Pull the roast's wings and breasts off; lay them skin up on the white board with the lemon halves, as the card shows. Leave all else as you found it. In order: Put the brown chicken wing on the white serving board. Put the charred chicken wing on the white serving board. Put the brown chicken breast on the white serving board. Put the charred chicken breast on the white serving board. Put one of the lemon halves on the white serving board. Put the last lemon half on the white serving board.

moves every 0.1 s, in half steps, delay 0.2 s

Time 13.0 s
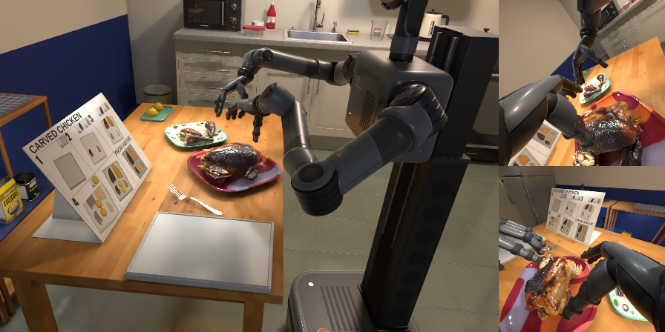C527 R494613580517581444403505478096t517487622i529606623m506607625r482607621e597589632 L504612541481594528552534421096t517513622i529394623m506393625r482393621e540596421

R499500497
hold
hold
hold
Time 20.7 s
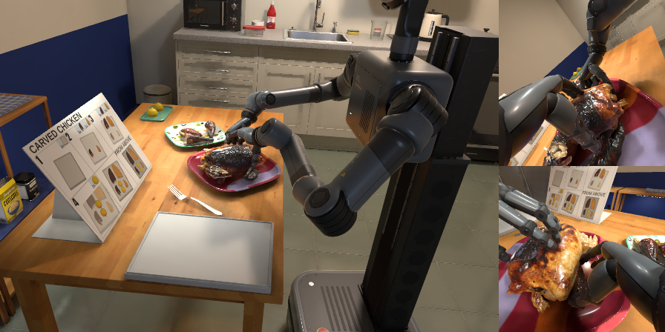C527 R498650567516581444403504478044t514506624i527587626m506545563r486543556e599602626 L504636542479593531551538423096t517513622i528401626m506395625r482393621e550610421

R500498496t502515497i499490497m500499501r500500501 Li500505501
R500498496t501509498i500496499 Li500503500m500502500
R498498499t499492500i501510501m500499505r500499505 Li500501500
Rt499486501i501515501m500499511r500498510 Li500500499m500501500
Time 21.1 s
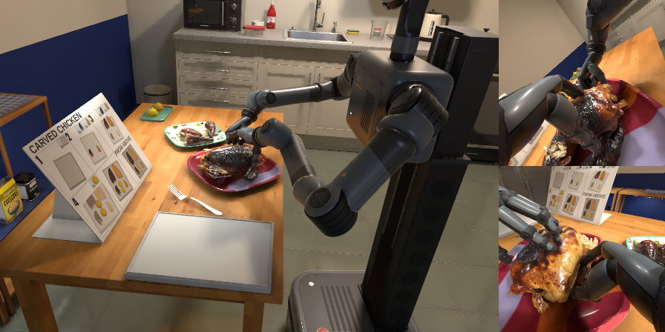C527 R498649566517581444403505478014t518525623i525568624m506544564r486543557e599602627 L504636542480593532551538423096t517513622i528402626m506396625r482393621e550610421

Rt499483500i502521500r500497507 Li500499499
Rt500487500i502522499r500499505 Li500498499m500501500
Ri502519499 Li500498499
Ri501512498 L498500499500500500500i500498499m500502501
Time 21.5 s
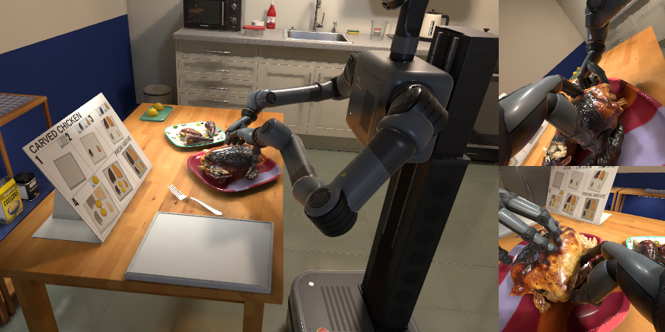C527 R498648567517581444403505478044t516506624i528592625m506543575r487540566e599602627 L504637541480593531551537422096t517513622i529398625m506393624r482393621e550610421

Rt501498500 Li500497499m500502501
R500502500i500501500 L499502502
Ri500498501 Li501494498m500499500
Ri499496501
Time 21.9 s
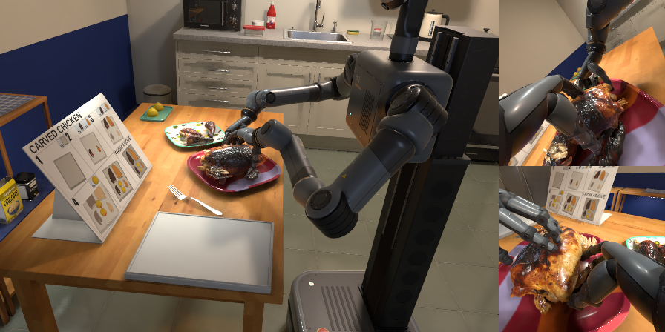C527 R498648566517581444403505478051t517503624i528599623m506543575r487540567e599602627 L504637541479592532551538423096t517513622i529398625m506395625r482393621e551611421

R500500500t500501500i499495501 Li501495498m500499500
R501500498t500512500i499485501m500500498r500500498 Li500497499
Rt501522499i498476500m500500497r500500497 Li500499500m500499500
Rt501524498i498474499m500500497
